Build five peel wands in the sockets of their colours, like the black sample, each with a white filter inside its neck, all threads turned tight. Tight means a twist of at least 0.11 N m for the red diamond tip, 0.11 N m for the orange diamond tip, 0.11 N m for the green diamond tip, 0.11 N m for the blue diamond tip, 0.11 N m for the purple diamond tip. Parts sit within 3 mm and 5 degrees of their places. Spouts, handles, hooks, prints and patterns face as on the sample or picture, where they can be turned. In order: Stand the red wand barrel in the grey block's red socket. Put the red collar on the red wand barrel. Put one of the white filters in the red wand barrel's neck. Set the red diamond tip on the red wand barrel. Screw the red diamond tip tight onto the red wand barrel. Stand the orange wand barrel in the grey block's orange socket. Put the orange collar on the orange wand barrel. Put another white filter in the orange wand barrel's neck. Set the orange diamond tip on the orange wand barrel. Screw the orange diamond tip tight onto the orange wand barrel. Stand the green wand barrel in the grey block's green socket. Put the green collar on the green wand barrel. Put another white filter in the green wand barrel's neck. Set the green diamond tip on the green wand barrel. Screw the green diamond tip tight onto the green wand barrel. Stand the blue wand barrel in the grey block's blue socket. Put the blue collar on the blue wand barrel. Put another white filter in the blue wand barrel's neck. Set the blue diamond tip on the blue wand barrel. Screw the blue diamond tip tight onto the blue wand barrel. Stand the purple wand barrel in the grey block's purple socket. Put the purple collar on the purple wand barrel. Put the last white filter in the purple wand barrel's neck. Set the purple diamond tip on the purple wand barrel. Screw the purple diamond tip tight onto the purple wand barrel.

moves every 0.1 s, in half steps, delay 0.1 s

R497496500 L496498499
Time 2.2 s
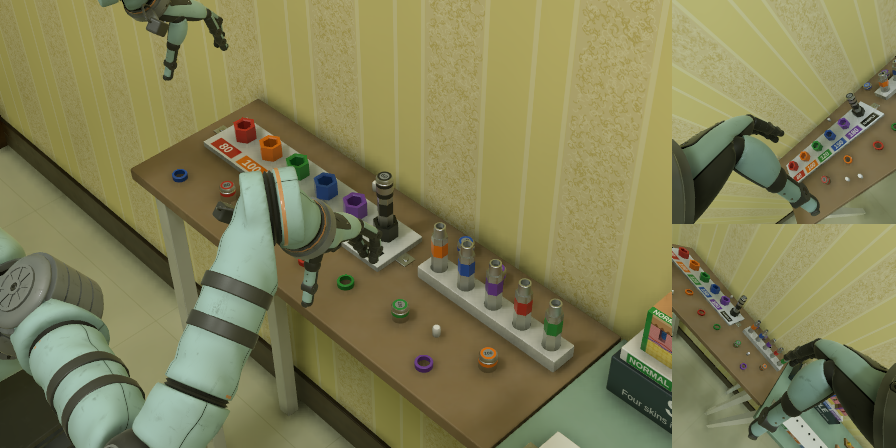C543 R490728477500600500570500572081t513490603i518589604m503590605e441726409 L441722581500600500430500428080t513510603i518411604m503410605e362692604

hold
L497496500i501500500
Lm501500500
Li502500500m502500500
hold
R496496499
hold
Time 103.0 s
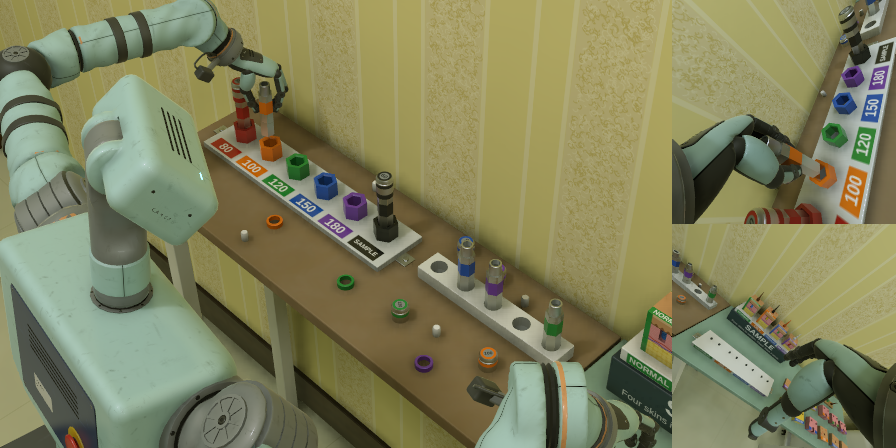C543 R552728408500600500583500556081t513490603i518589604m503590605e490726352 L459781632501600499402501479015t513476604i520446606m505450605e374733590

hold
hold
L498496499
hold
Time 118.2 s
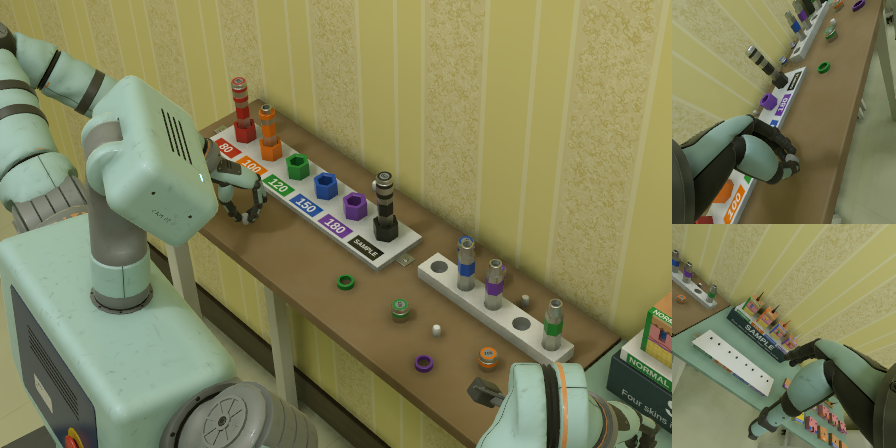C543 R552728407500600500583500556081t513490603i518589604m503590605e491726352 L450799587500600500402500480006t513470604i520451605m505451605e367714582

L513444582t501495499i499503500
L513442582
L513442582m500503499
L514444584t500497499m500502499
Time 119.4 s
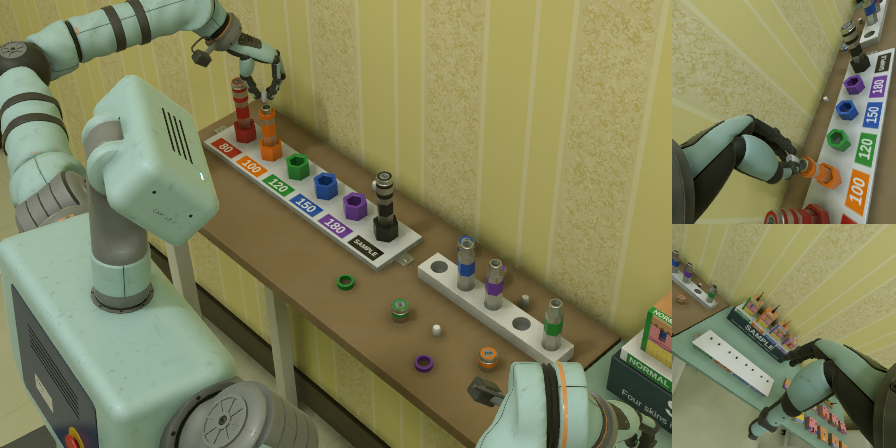C543 R552728408500600500583500556081t513490603i518589604m503590605e490726352 L459774632500600499402500480007t513471605i520451606m506451606e374730590

hold
hold
L498506499i500500499
L498514499t500499499
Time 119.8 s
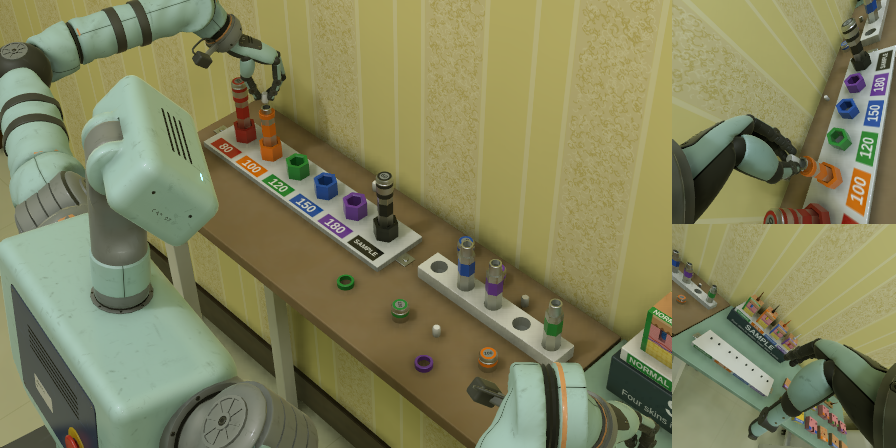C543 R552728408500600500583500556081t513490603i518589604m503590605e490726352 L459774632500600500402500480007t513472605i520451606m506451606e374731590

L498514499
L500512497
L498510496i500501500
L497506498t500497500i500502500m500501499
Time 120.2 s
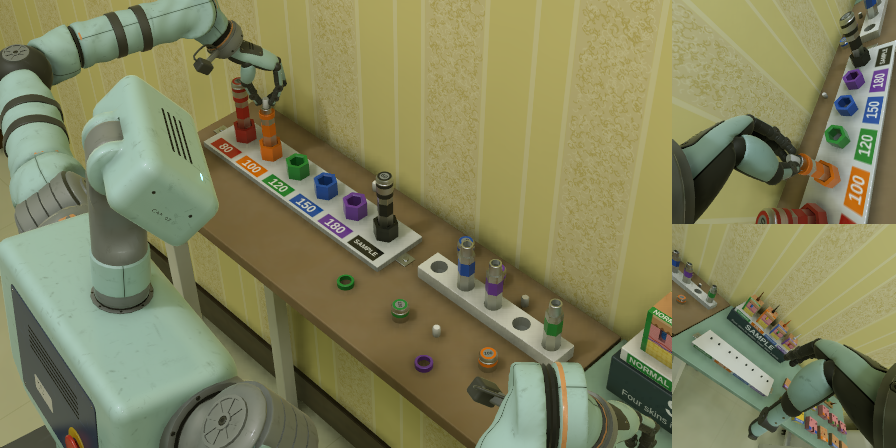C543 R552728408500600500583500556081t513490603i518589604m503590605e491726352 L459778632500600500402500480008t513471604i520451605m506451606e374732590

L498502499t500495499m500502499
Li499503499
Lt500496499
Lt500498499i499502499
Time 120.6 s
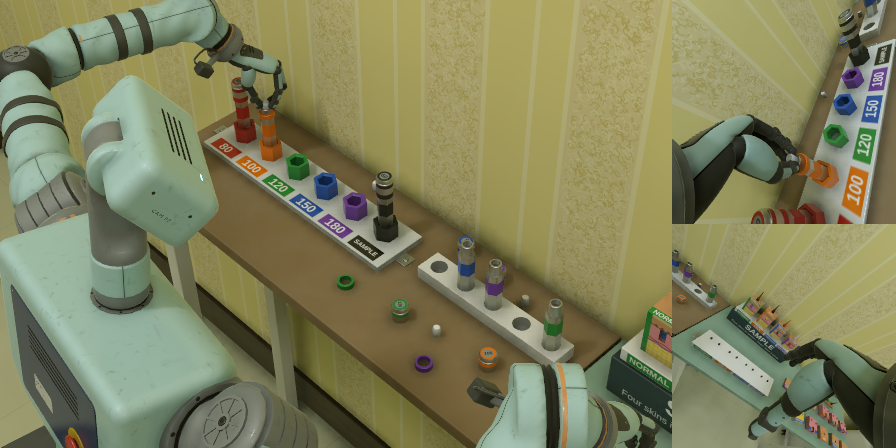C543 R552728407500600500583500556081t513490603i518589604m503590605e491726352 L459779632500600500402500480006t513471604i520451605m506452605e374733590

Lt500499500i500501500m499500500
L498500499500498500500t500499500m499500500
L498500499500496500500t500499500i500499500m500499500
Lt500501500i500498500m501498500
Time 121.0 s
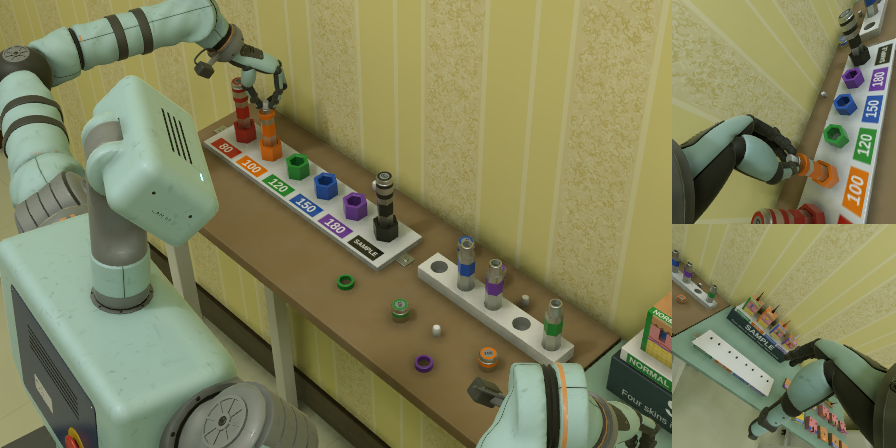C543 R552728408500600500583500556081t513490603i518589604m503590605e491726352 L459779632500600500402500480007t513472604i520452605m505452605e374732590

Lt500502500i500497500m501497501
Lt500503500i500497500m500496501
L497496500t500506500i500494500m500492501
L497492500500502500500t500511500i500489500m500485501
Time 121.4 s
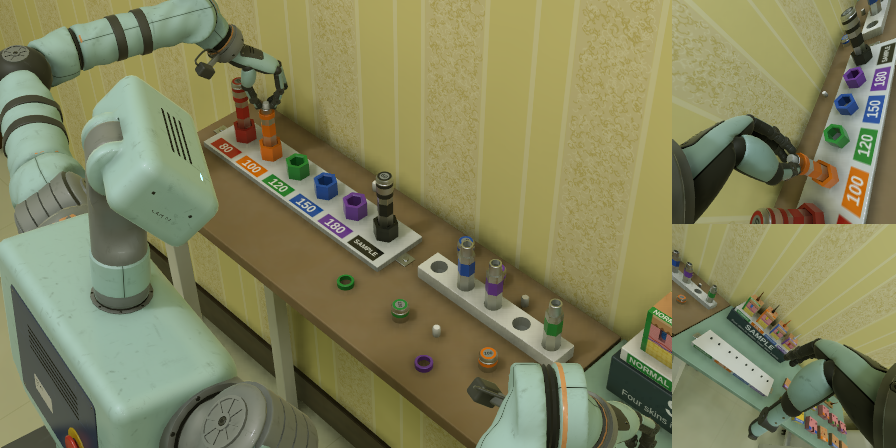C543 R552728408500600500583500556081t513490603i518589604m503590605e491726352 L459779632500600500402500478010t513473605i520449605m506451604e374732590

L498484496t500515500i500485500m500481500
L495474486t500516500i500484500m500481500
L492466471500496500500m500489500
L498470443500490500500
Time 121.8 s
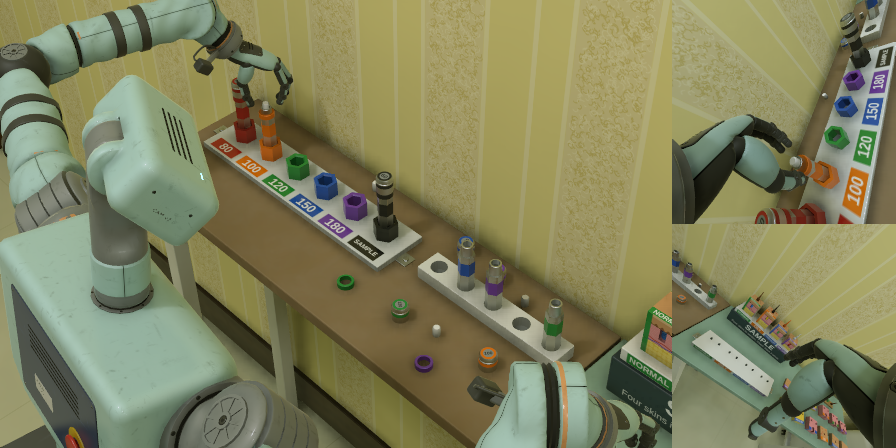C543 R552728408500600500583500556081t513490603i518589604m503590605e491726352 L459776631500600500402500479041t513487605i520435605m506432605e374730590

L510480417500488500500i500497500
L525492404500488500500
L539500399498488499500
L548506401498486499500
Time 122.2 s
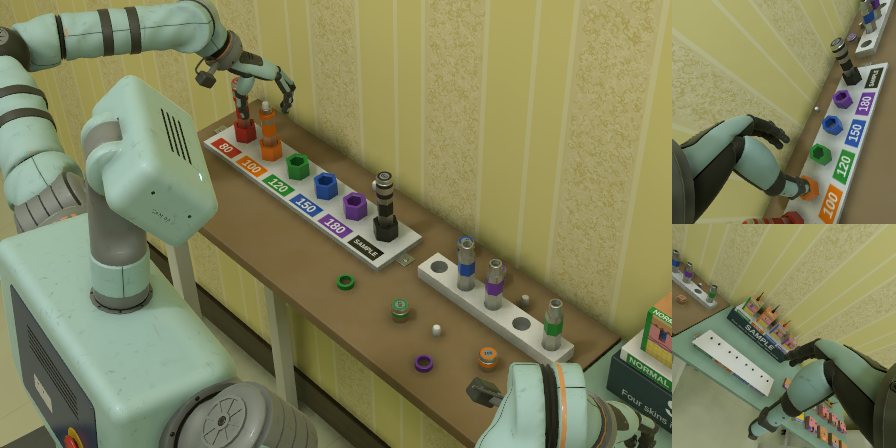C543 R552728407500600500583500556081t513490603i518589604m503590605e491726352 L461772615500600501404500471053t513493605i520428605m506427605e370721586

L553508404498486499500
L556510407498488499500
L557512408498488499500
L561512410500486500500
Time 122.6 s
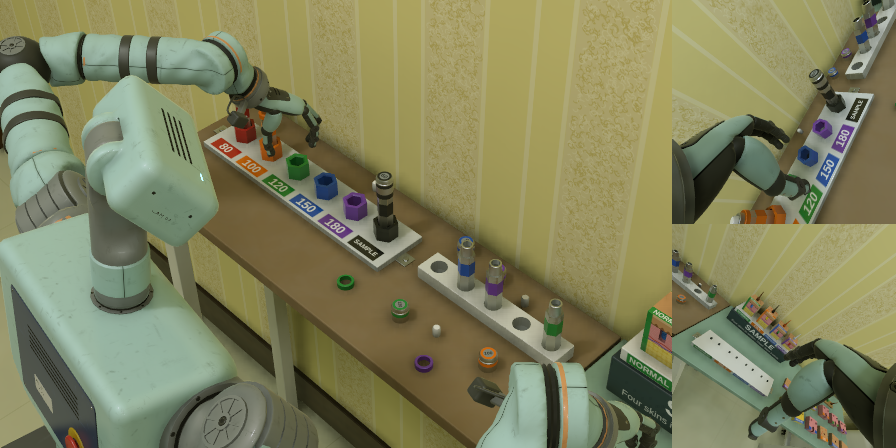C543 R552728408500600500583500556081t513490603i518589604m503590605e491726352 L472775594500600500408500462053t513494605i520428605m506427605e377730591

L563512410500486500500
L563512410498488499500
L565514411498488499500
L565516414500486500500
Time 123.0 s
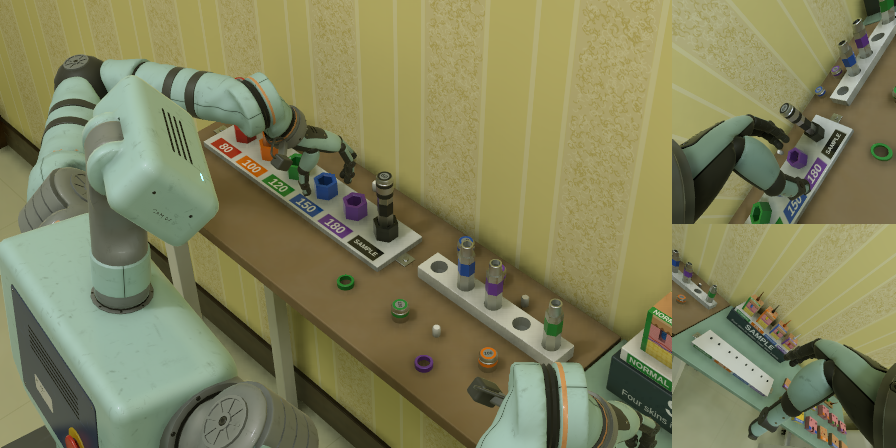C543 R552728408500600500583500556081t513490603i518589604m503590605e491726352 L484778576500600500411500454053t513494605i520428605m506427605e398742596

L564516416500486500500
L566516417498486499500
L567516415498488499500
L566516417501488498500
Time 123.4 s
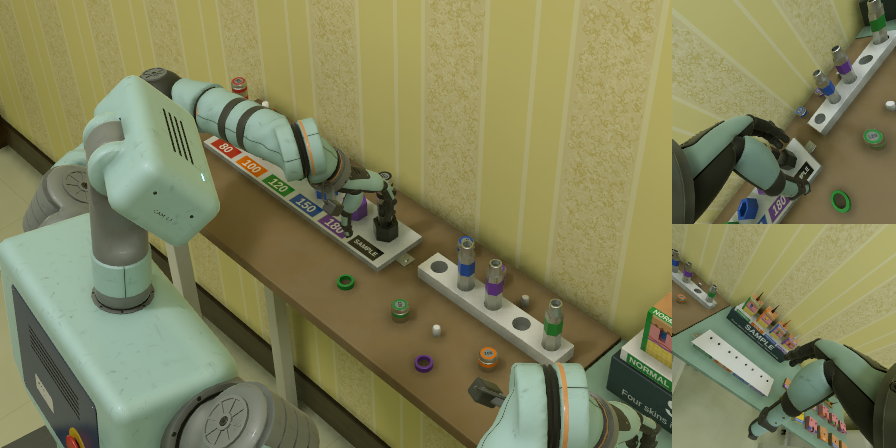C543 R552728407500600500583500556081t513490603i518589604m503590605e490726352 L501782555499600500417500444053t513494605i520428605m506427605e426747592

L567518418501488498500
L567518418498488499500
L568518421498486499500e590512425
L568520421498486499500e582514419
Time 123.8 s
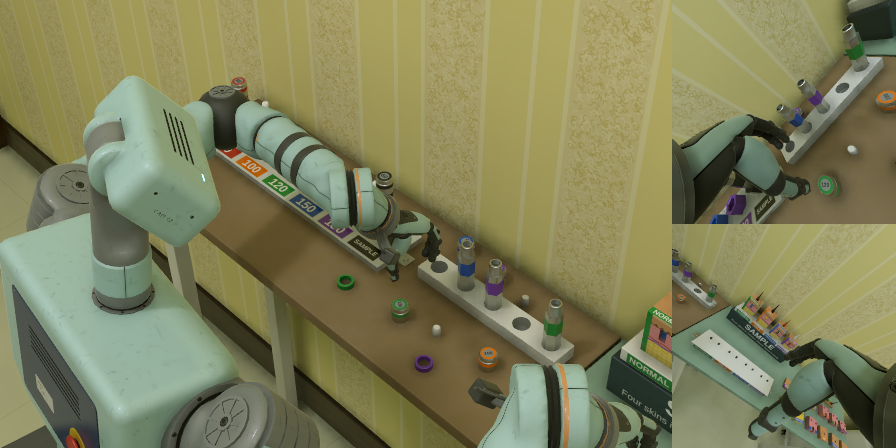C543 R552728407500600500583500556081t513490603i518589604m503590605e490726352 L517787537499600501423500437053t513494605i520428605m506427605e450748579

L566522422498488499500m500501500e574512413
L563522427500488497500e562512412
L558520434500488497500e551512413
L543518450498490499500
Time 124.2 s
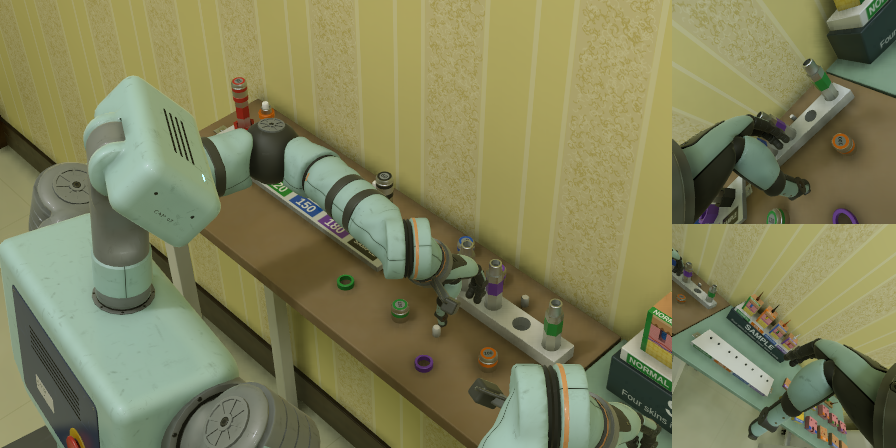C543 R552728407500600500583500556081t513490603i518589604m503590605e490726351 L532792519499600501429500429053t513494605i520428605m506428605e467750559

L527516468498492499500
L514514485497494498500
L506510495498496499500
L500504500
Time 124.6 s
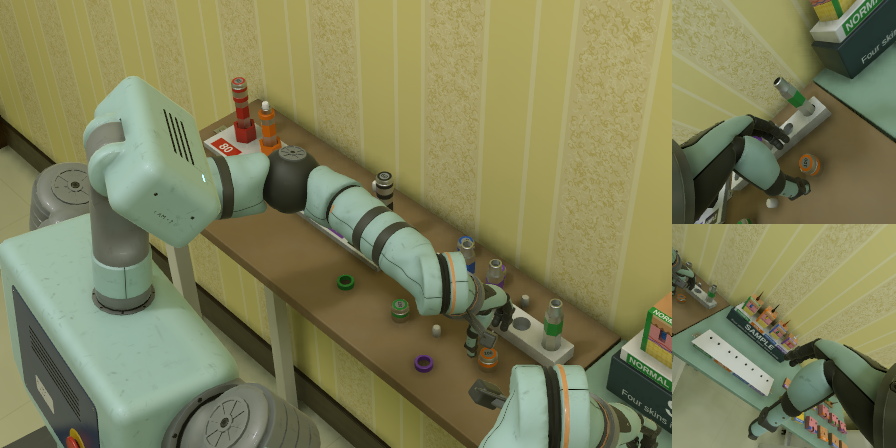C543 R552728407500600500583500556081t513490603i518589604m503590605e490726351 L539796511499600501434500425053t513494605i520428605m506428605e472752548

hold
L497498500
hold
L497500500t500498500i500503500m500503500
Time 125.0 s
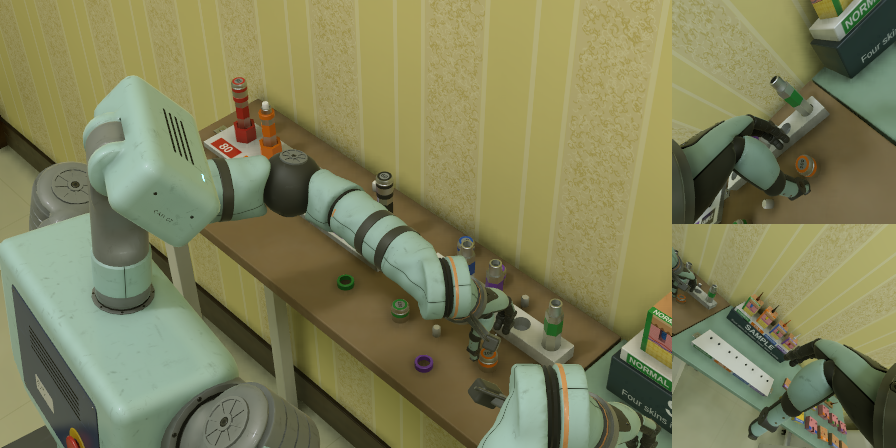C543 R552728407500600500583500556081t513490603i518589604m503590605e490726351 L540797511499600501435500424053t513494605i520428605m506428605e472752547

L497510500498500499500t500492500i500508500m500508500
L496524499t500488500i500512500m500512500
L496530499500500497500t500489500i500512500m500512500
L497530500t500490500i500512500m500512500
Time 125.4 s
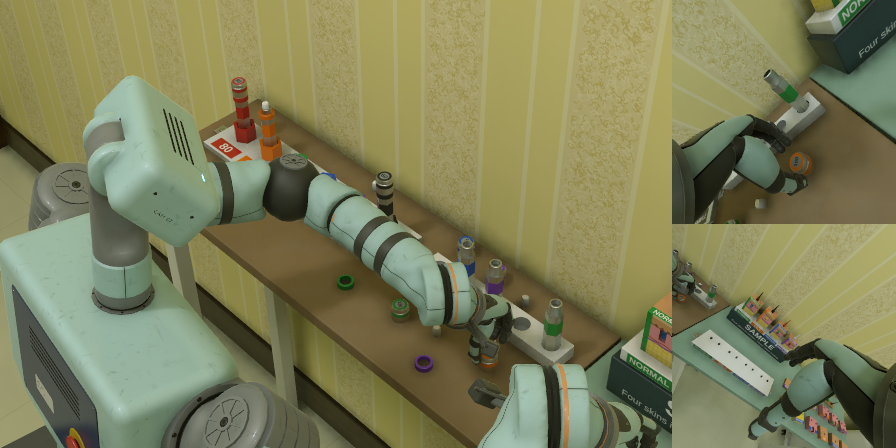C543 R552728407500600500583500556081t513490603i518589604m503590605e490726351 L540801510500600500435500424036t513486605i520437605m506437605e472754547

L497524500t500490500i500505500m500505500
L497514500t500496500i500506500m500506500
Lt500500499i500502499m500501499
Lt501496499i499504499m500503499
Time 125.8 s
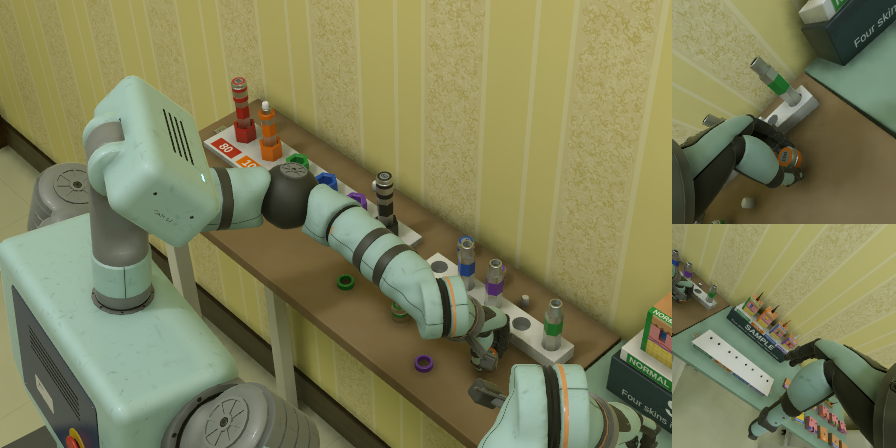C543 R552728407500600500583500556081t513490603i518589604m503590605e490726351 L540806510501600500435501424022t512479605i520444606m506445606e471757546

Lt501491497i499505498m500504498
Li499504499
L497498500t501490498i499505499m500504499
hold
hold
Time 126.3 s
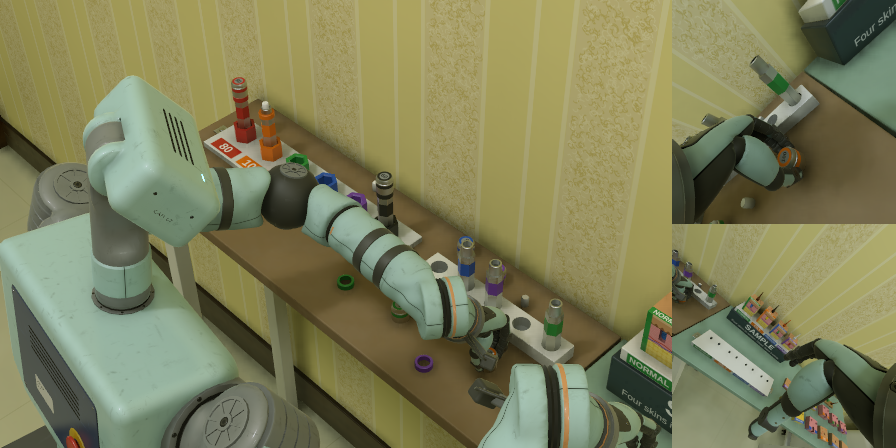C543 R552728407500600500583500556081t513490603i518589604m503590605e490726351 L540806510501600500435500424020t513479604i520445605m506446605e471757546

L497492500
L495484504
L484478515
L470476530500504500500
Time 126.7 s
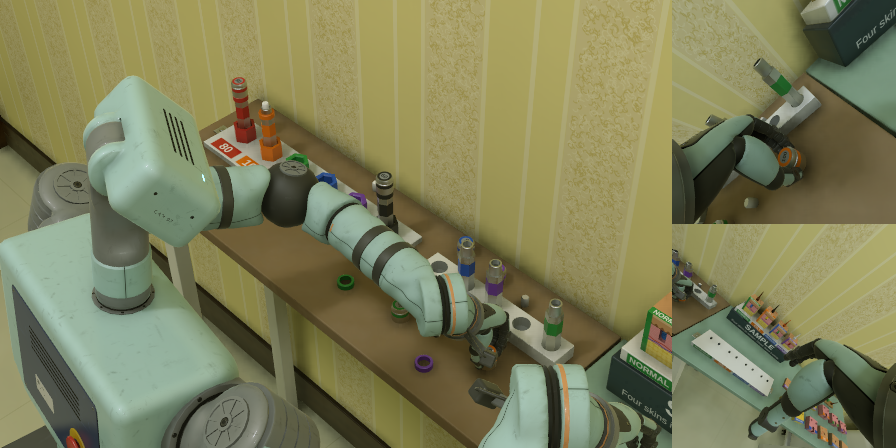C543 R552728407500600500583500556081t513490603i518589604m503590605e490726351 L539804511501600500435500424020t513479604i520445605m506446605e471757547

L452472549500506500500
L436470567500506500500
L430468575500506500500
L428468578499506502500
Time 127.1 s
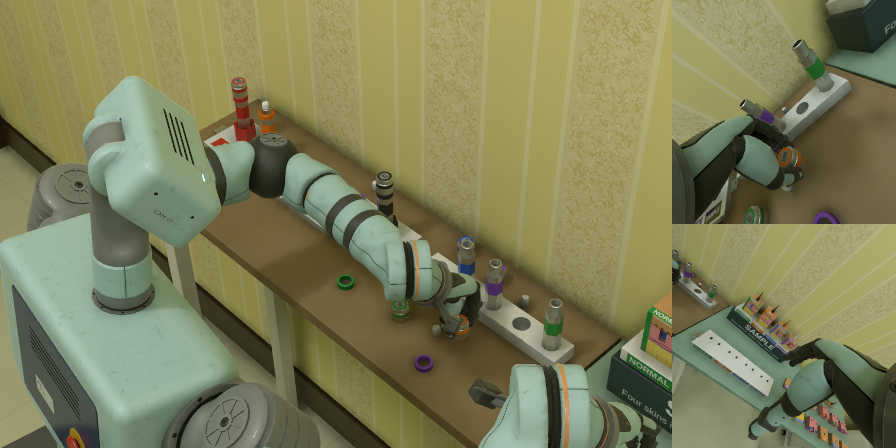C543 R552728407500600500583500556081t513490603i518589604m503590605e490726351 L529799523501600500432501427020t513479604i520445605m506446605e465755561

L427470580499504502500
L427470580500504503500
L427470580502506501500
L427472583502506501500
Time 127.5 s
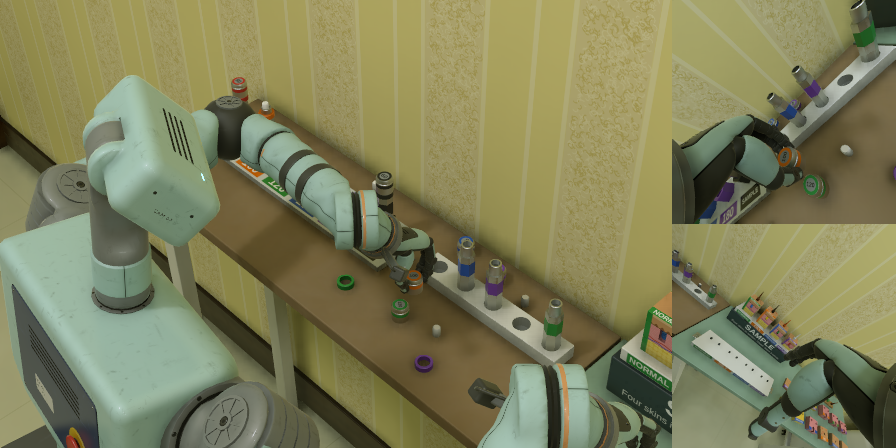C543 R552728407500600500583500556081t513490603i518589604m503590605e490726351 L513793540501600499429501430020t513479604i520445605m506446605e449751579

L429472584500506503500
L430472582499506502500
L430472582500506500500
L430472585502506501500
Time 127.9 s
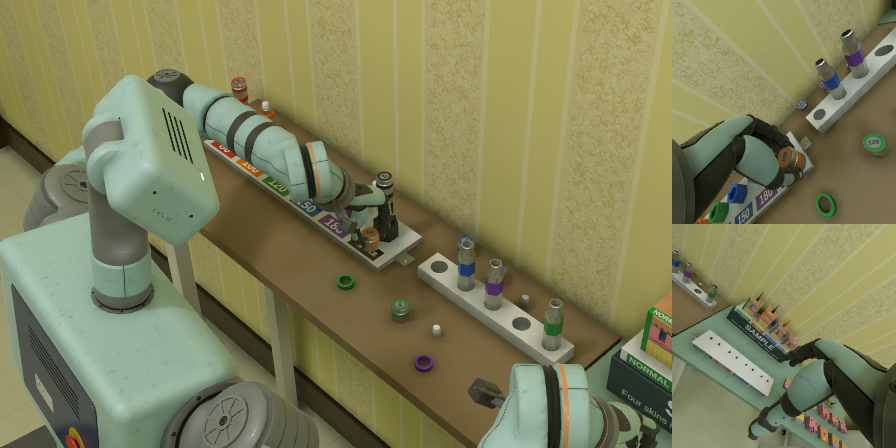C543 R552728407500600500583500556081t513490603i518589604m503590605e490726351 L498787558501600499425500433020t513479604i520445605m506446605e427747591

L431472584502506501500
L431472584500504500500
L433472585500504500500
L435474586499506502500
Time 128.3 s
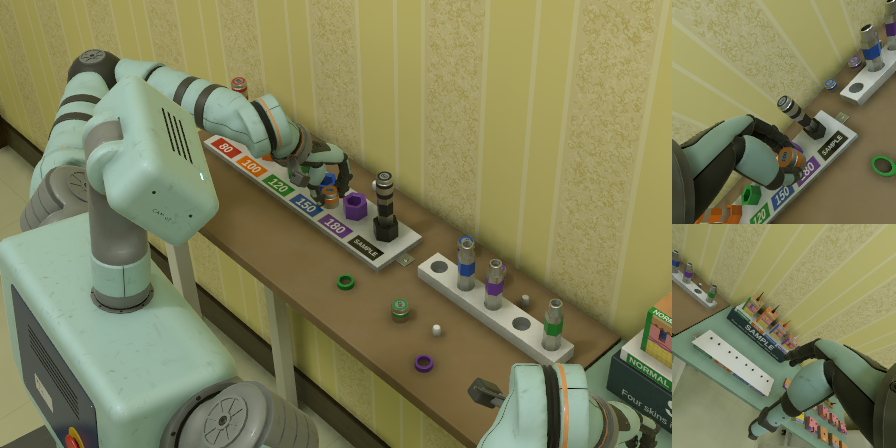C543 R552728407500600500583500556081t513490603i518589604m503590605e490726351 L484782577501600500423501437020t513479604i520445605m506446605e401740596

L438474588499506502500
L441474588502506501500
L441474588502506501500
L444474590500506500500
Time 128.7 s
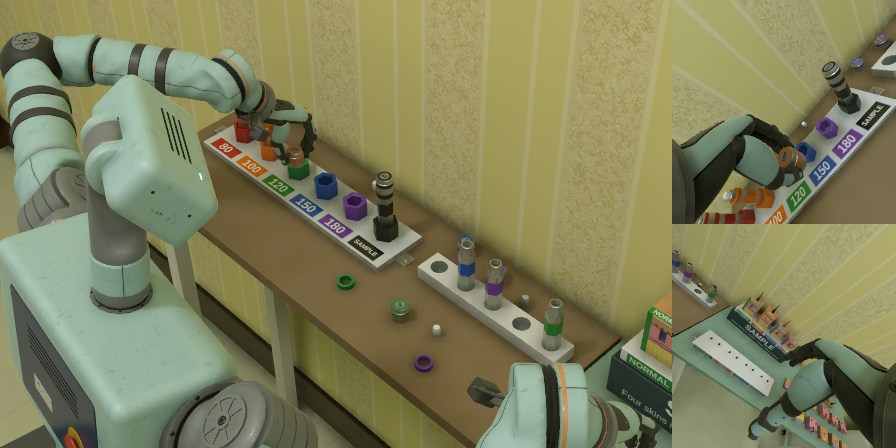C543 R552728408500600500583500556081t513490603i518589604m503590605e490726351 L471776596500600499420500440020t513479604i520445605m506446605e379728591

L447476593501506498500
L453478595503506500500
L461482594502506501500
L472488587500506500500
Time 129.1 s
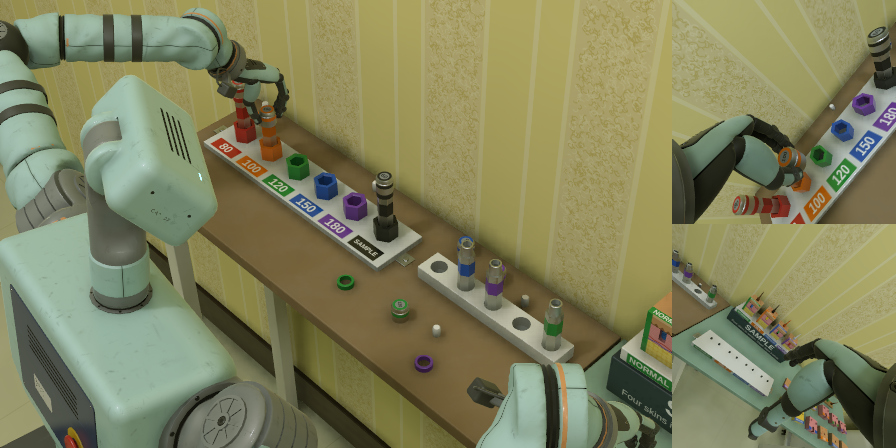C543 R552728407500600500583500556081t513490603i518589604m503590605e490726351 L460772617501600500417500444020t513479604i520445605m506446605e370718585

L486494568
L498498546502504501500
L503502525
L504504511
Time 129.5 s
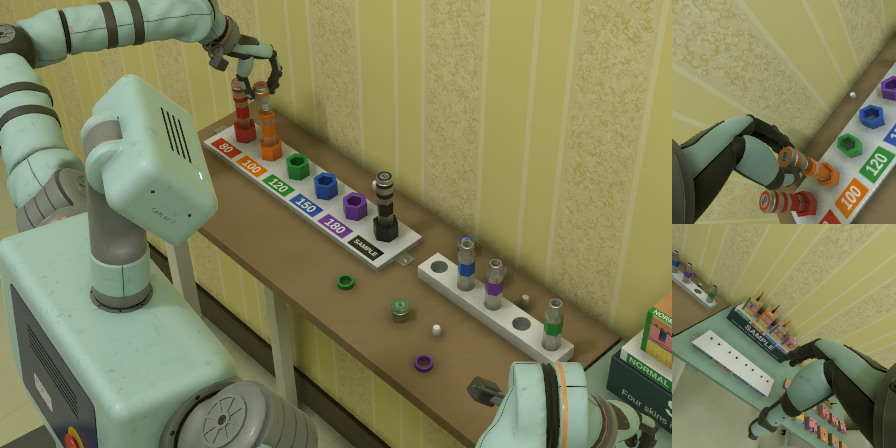C543 R552728408500600500583500556081t513490603i518589604m503590605e490726351 L458771630501600499415500447020t513479604i520445605m506446605e372721587

L502502504
hold
hold
hold
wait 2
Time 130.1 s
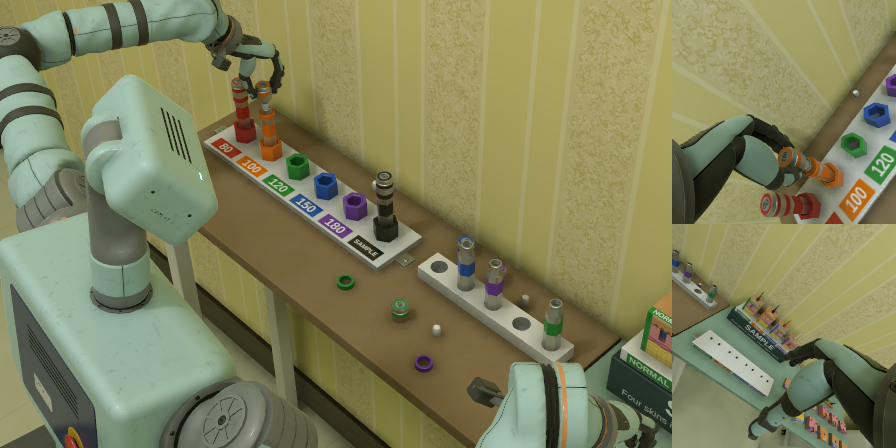C543 R552728408500600500583500556081t513490603i518589604m503590605e490726351 L459772632500600500415500447020t513479604i520445605m506446605e373723588

L500496497
hold
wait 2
L498506499
L500512500
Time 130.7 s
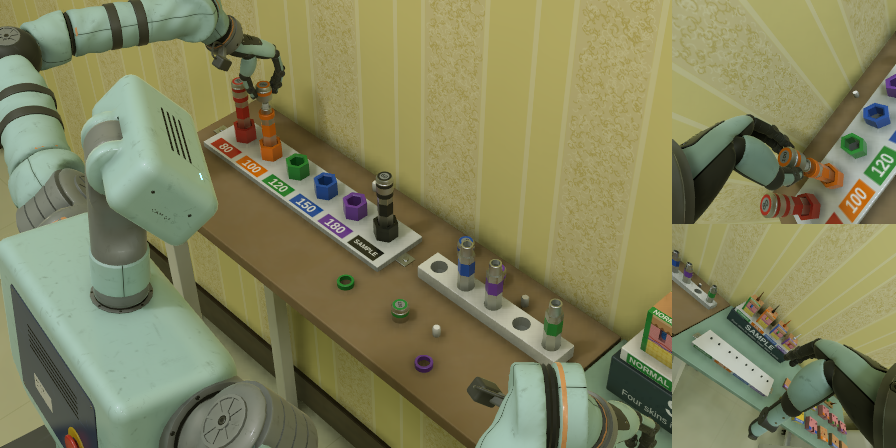C543 R552728408500600500583500556081t513490603i518589604m503590605e490726351 L459772632500600500415500447020t513479604i520445605m506446605e373723588

L500514500
L498512499
L498512499
L498512499
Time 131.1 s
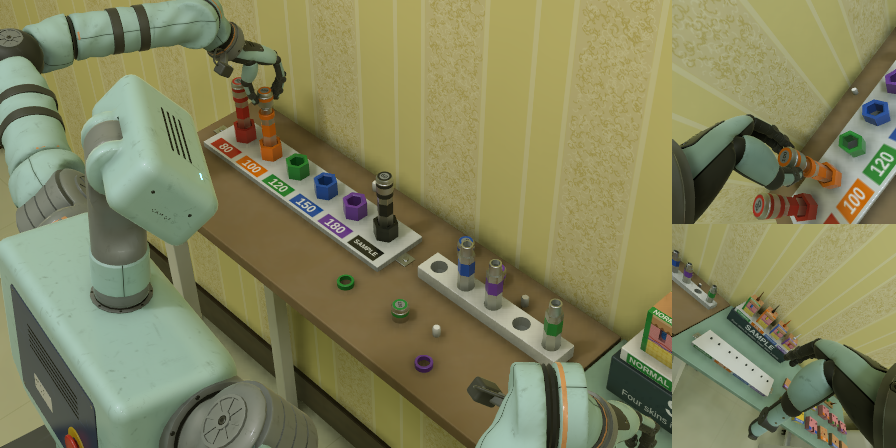C543 R552728408500600500583500556081t513490603i518589604m503590605e490726351 L459776632500600499415500447020t513479604i520445605m506446605e373724588

L498510499
L498504499
L498500499
hold
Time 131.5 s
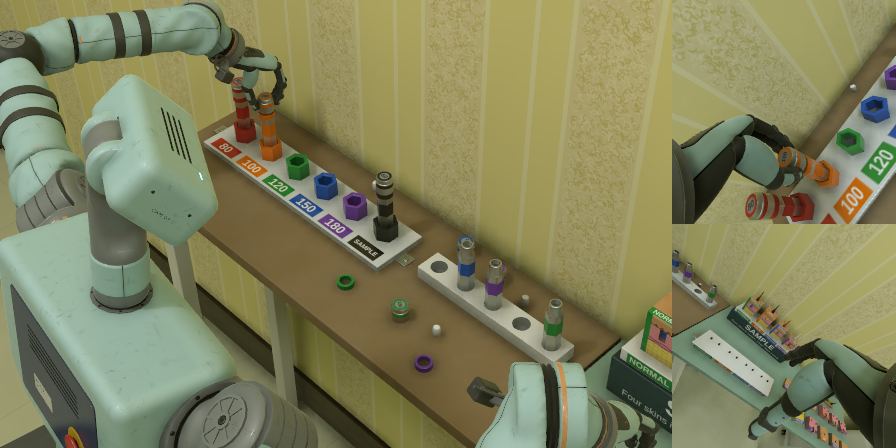C543 R552728408500600500583500556081t513490603i518589604m503590605e490726351 L459778632500600500415500447020t513479604i520445605m506446605e373725589

hold
L498498499500514500500t500490497i500506498m499505498
L498498499500532500500
L498498499500556500500
L498498499500576500500t500490498
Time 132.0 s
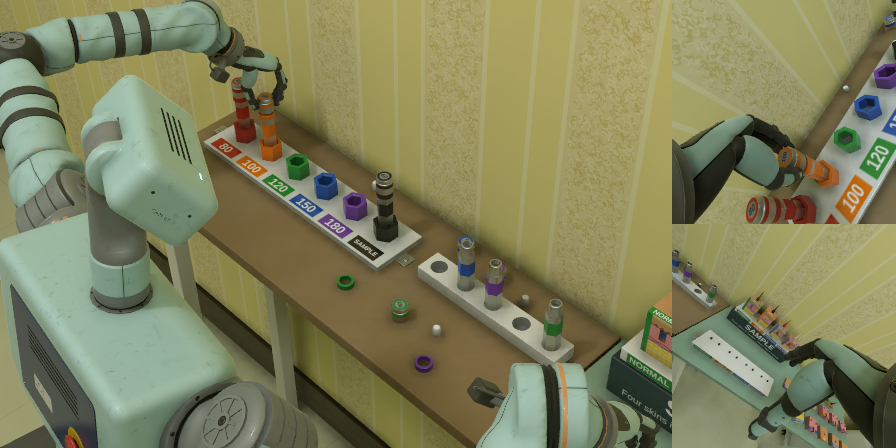C543 R552728407500600500583500556081t513490603i518589604m503590605e490726352 L459778632500600500411500454020t513479604i520445605m505446605e374726589

L498498499501586498500
L498498499501588498500
L498498499500588500500
L500498497500586500500
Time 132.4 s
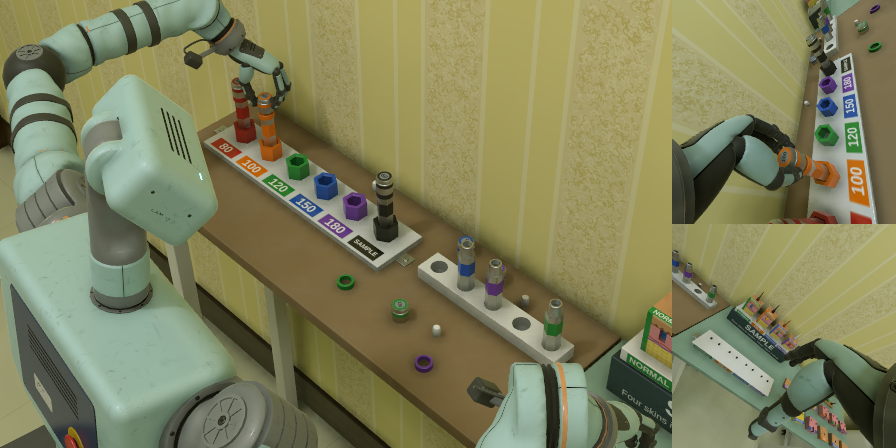C543 R552728408500600500583500556081t513490603i518589604m503590605e490726351 L459779632500600500401500517020t513479604i521446605m505447605e381735592

L500498497500570500500
L500498497502550501500
L498498499502526501500
hold
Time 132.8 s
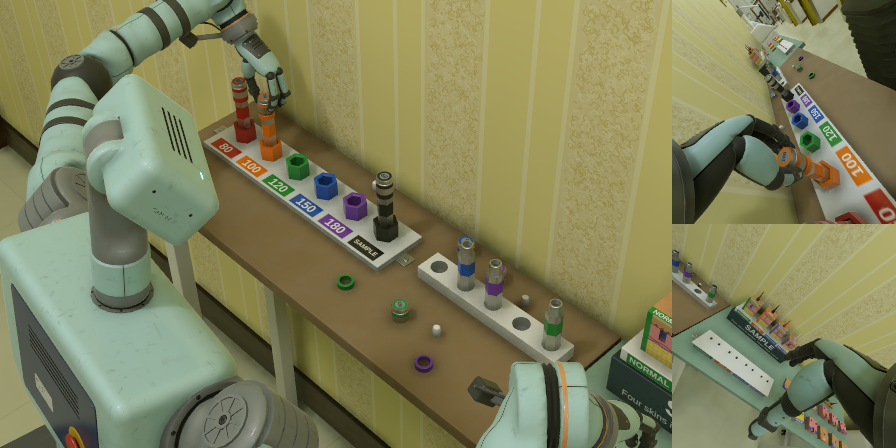C543 R552728408500600500583500556081t513490603i518589604m503590605e490726351 L459779632501600499423501564020t513479604i521446605m505447605e395741595

hold
hold
hold
hold
L497498498500498500500t500495499i499503499m500502499
